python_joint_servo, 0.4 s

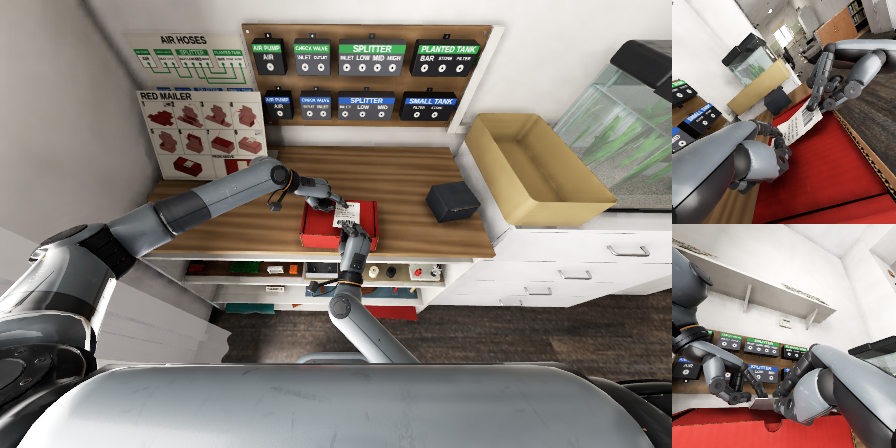R joints -15 11 -48 110 71 55 -51, 481 -30 898, 94 16 -30, 34 -48 81, 0, tips 16 38 124, 24 48 124, 6 44 66, -13 42 59. L joints 46 48 -56 96 93 -45 -40, 567 37 869, 4 -19 -98, -19 96 -20, 0, tips 35 -78 95, 30 -117 118, 6 -40 65, -13 -38 60. Torso joints 681. Base. Head 0 55. Camera 121 1 1425, 57 0 -82, 0 -100 0
right.servo_j([-0.263, 0.199, -0.846, 1.927, 1.240, 0.963, -0.885])
right.gripper.move(0.000)
right.move_thumb(0.016, 0.038, 0.124)
right.move_index(0.024, 0.048, 0.124)
right.move_middle(0.006, 0.044, 0.066)
right.move_ring(-0.013, 0.042, 0.059)
left.servo_j([0.795, 0.832, -0.980, 1.679, 1.618, -0.782, -0.696])
left.gripper.move(0.000)
left.move_thumb(0.035, -0.078, 0.095)
left.move_index(0.030, -0.117, 0.118)
left.move_middle(0.006, -0.040, 0.065)
left.move_ring(-0.013, -0.038, 0.060)
torso.move(0.681)
base.move(0.000, 0.000, 0.000)
head.move(-0.002, 0.961)

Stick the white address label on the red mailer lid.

right.servo_j([-0.267, 0.201, -0.847, 1.932, 1.240, 0.963, -0.888])
right.move_thumb(0.019, 0.046, 0.121)
right.move_index(0.024, 0.047, 0.123)
right.move_middle(0.006, 0.044, 0.067)
left.servo_j([0.806, 0.875, -0.992, 1.775, 1.556, -0.796, -0.586])
left.move_thumb(0.035, -0.077, 0.095)
left.move_index(0.029, -0.103, 0.123)
base.move(0.000, 0.000, -0.001)
